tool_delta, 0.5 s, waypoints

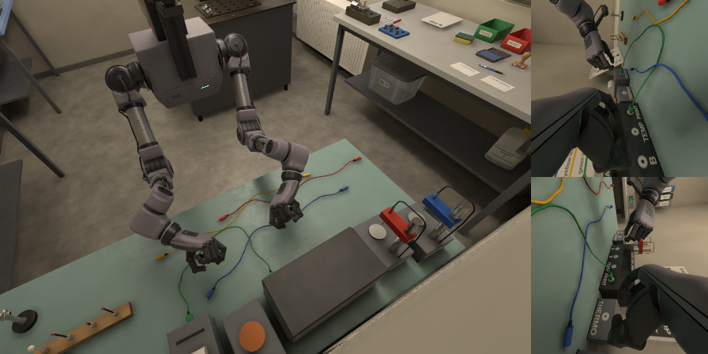R -185 718 244, 34 64 -69, 94 -17 30, 15, tips 16 25 108, 23 67 109, 5 44 74, -11 40 66, -27 38 59. L 45 717 372, 36 62 -70, 80 17 57, 15, tips 16 -25 108, 23 -68 109, 5 -44 74, -11 -40 66, -27 -38 60. Base. Camera 815, -4 78 62, 100 5 0

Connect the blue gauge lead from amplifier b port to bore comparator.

R498491511523493518489t500510498i499490497m500500499r500500499l500500499 L494607489462492470488t500490498i499511497m500500498r500500499l500500499 B500500500
